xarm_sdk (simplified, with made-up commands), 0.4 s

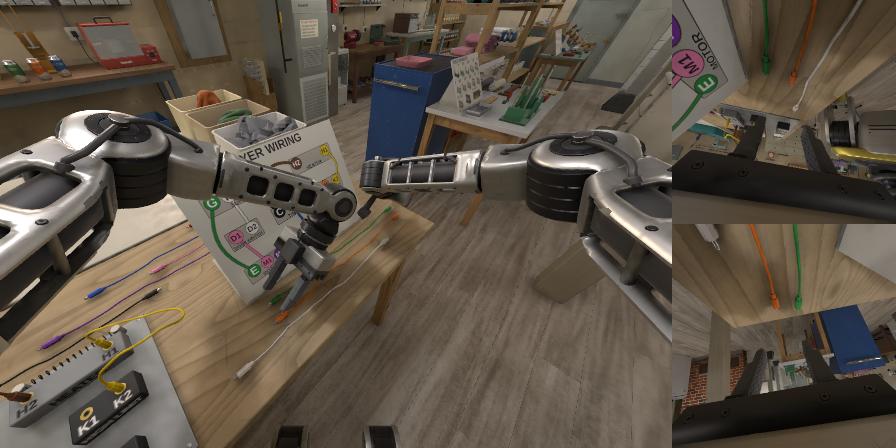R 640 -182 896, 57 -48 -67, 65 76 0, 50. L 332 111 896, -53 53 -67, -71 -70 0, 50. Base. Head 0 45. Camera 121 0 1297, 71 0 -71, 0 -100 0
right.set_servo_cartesian([639.5, -182.3, 895.6, -179.8, 48.2, 139.7])
right.set_gripper_position(384)
left.set_servo_cartesian([332.2, 111.3, 895.8, -179.8, 48.3, -45.1])
left.set_gripper_position(384)
base.move(0.0, 0.0, 0.0)
head.move(0.1, 45.0)

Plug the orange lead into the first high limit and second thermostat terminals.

right.set_servo_cartesian([639.5, -182.3, 874.9, -179.8, 48.1, 139.8])
right.set_gripper_position(212)
left.set_servo_cartesian([331.1, 111.9, 874.6, -179.9, 48.2, -45.1])
left.set_gripper_position(204)
base.move(-0.1, 0.0, 0.0)
